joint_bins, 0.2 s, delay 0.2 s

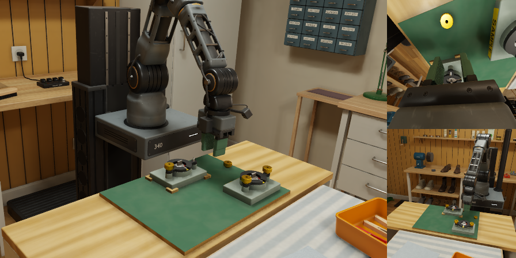R joints 12 18 119 -1 44 86, 439 -82 82, -1 -1 -100, 99 -13 -1, 37. Torso joints 478. Base. Camera 1051 -854 482, -63 70 -33, 73 68 6

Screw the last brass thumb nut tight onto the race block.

118 135 128 129 122 93 100 128 128 128 128
